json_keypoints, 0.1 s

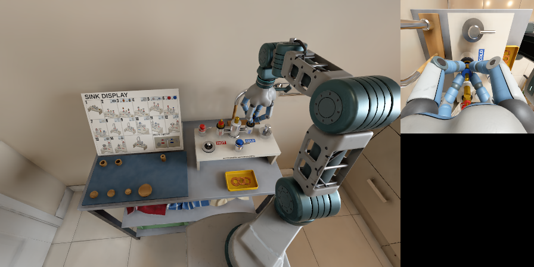R 511 -110 215, 0 1 -100, -71 71 1, 18, tips 0 -19 156, 18 0 156, 0 19 157, -20 0 157. Base. Head -5 50. Camera 17 156 722, 64 -6 -77, -9 -100 0
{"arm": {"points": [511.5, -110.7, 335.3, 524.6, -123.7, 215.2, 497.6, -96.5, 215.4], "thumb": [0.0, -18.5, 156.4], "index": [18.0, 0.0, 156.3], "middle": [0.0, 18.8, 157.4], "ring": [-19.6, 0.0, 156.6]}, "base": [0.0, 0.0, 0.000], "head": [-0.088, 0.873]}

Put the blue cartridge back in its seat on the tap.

{"arm": {"points": [511.3, -110.8, 325.2, 519.5, -118.5, 205.1, 502.8, -101.8, 205.3], "thumb": [0.0, 3.5, 144.4], "index": [-14.4, 0.0, 134.3], "middle": [-1.0, -17.2, 132.4], "ring": [13.8, 0.0, 133.9]}, "base": [0.1, 0.0, 0.000]}
